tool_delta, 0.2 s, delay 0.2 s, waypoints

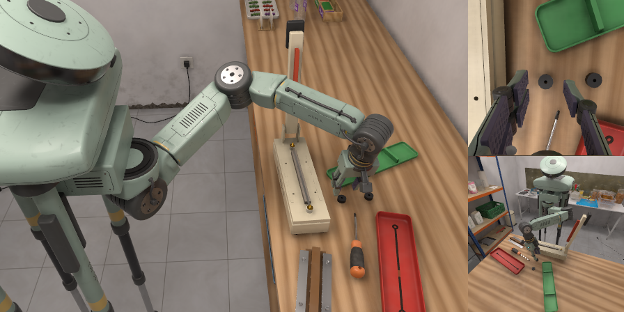R 295 820 765, -2 96 27, 100 0 9, 44. Base. Camera 889, -1 68 73, 100 1 0

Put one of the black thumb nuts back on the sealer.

R497499509500499500490 B500500500
